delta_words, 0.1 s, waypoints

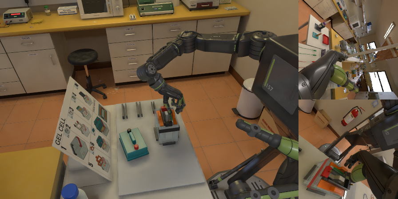R 85 629 706, 5 97 -25, 99 -2 10, 15, tips 13 33 124, 24 62 127, 6 63 126, -11 42 57, -22 41 51. L 136 281 198, -97 -17 18, 23 -33 92, 96, tips 15 12 123, 21 -106 124, 4 -106 125, -13 -107 122, -28 -104 102. Base. Camera 1586, -2 62 78, 100 4 0

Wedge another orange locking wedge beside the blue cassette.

R down 1 tipnear 1 open 18t502488500i500506499m501505500r500499504l501498506 L right 0 tipaway 0 B500500500
